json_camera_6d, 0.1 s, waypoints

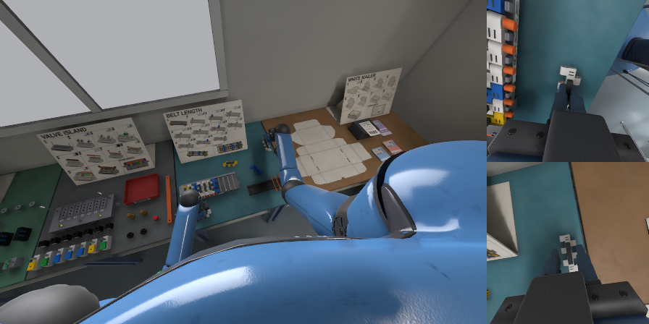R 155 -135 999, -14 5 99, 96 -23 14, 30. L -202 260 808, 0 53 85, 38 78 -49, 9. Base. Camera 848, 0 -53 -85
{"right": {"position": [0.155, -0.135, 0.999], "rotation": [-0.231, -0.973, 0.018, 0.963, -0.226, 0.144], "gripper": 0.030}, "left": {"position": [-0.202, 0.260, 0.808], "rotation": [0.926, -0.319, 0.202, 0.378, 0.785, -0.491], "gripper": 0.009}, "base": [0.000, 0.000, 0.000]}

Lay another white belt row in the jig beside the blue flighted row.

{"right": {"position": [0.152, -0.119, 1.026], "rotation": [-0.248, -0.932, 0.264, 0.966, -0.220, 0.134], "gripper": 0.030}, "left": {"position": [-0.202, 0.260, 0.807], "rotation": [0.922, -0.328, 0.206, 0.387, 0.782, -0.489], "gripper": 0.000}, "base": [0.000, 0.000, 0.000]}
